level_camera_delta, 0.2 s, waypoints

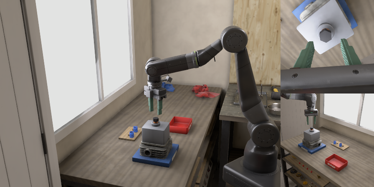R 56 536 1343, 0 100 0, 63 0 -78, 50. Base. Camera 785, -1 31 95, 100 4 0

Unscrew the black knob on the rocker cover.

R500507501500500500490 B500500500
